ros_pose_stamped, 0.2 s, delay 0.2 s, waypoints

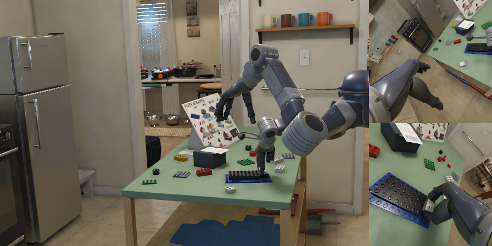R 554 30 841, 1 1 -100, 60 -80 0, 25, tips 14 25 124, 24 65 125, 6 66 125, -10 43 56, -22 42 51. L 412 378 1136, 0 0 -100, -100 0 0, 96, tips 15 12 123, 21 -106 124, 4 -106 125, -13 -107 122, -28 -104 102. Base. Camera -447 1527 1426, 68 -71 -20, -73 -69 -5
right_pose: {position: {x: 0.5541, y: 0.0304, z: 0.8405}, orientation: {x: -0.948, y: -0.318, z: -0.005, w: 0.001}}
right_gripper: {position: 0.0254}
right_thumb: {thumb_x: 0.0145, thumb_y: 0.0254, thumb_z: 0.1241}
right_index: {index_x: 0.0241, index_y: 0.0653, index_z: 0.1251}
right_middle: {middle_x: 0.0063, middle_y: 0.0663, middle_z: 0.1248}
right_ring: {ring_x: -0.0101, ring_y: 0.0428, ring_z: 0.0558}
right_little: {little_x: -0.0218, little_y: 0.0422, little_z: 0.0511}
left_pose: {position: {x: 0.4115, y: 0.3780, z: 1.1364}, orientation: {x: 0.707, y: -0.707, z: 0.000, w: 0.001}}
left_gripper: {position: 0.0960}
left_thumb: {thumb_x: 0.0151, thumb_y: 0.0120, thumb_z: 0.1231}
left_index: {index_x: 0.0211, index_y: -0.1057, index_z: 0.1242}
left_middle: {middle_x: 0.0040, middle_y: -0.1062, middle_z: 0.1253}
left_ring: {ring_x: -0.0125, ring_y: -0.1069, ring_z: 0.1215}
left_little: {little_x: -0.0281, little_y: -0.1044, little_z: 0.1022}
base: {forward: 0.0000, left: 0.0000, turn_left: 0.000}

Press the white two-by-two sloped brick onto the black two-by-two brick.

right_pose: {position: {x: 0.5523, y: 0.0290, z: 0.8280}, orientation: {x: -0.947, y: -0.323, z: -0.002, w: 0.002}}
right_gripper: {position: 0.0104}
right_thumb: {thumb_x: 0.0184, thumb_y: 0.0564, thumb_z: 0.1122}
right_index: {index_x: 0.0216, index_y: 0.0497, index_z: 0.1205}
right_middle: {middle_x: 0.0052, middle_y: 0.0541, middle_z: 0.1199}
right_ring: {ring_x: -0.0102, ring_y: 0.0431, ring_z: 0.0556}
right_little: {little_x: -0.0210, little_y: 0.0413, little_z: 0.0510}
left_pose: {position: {x: 0.4128, y: 0.3773, z: 1.1359}, orientation: {x: 0.707, y: -0.707, z: 0.000, w: 0.002}}
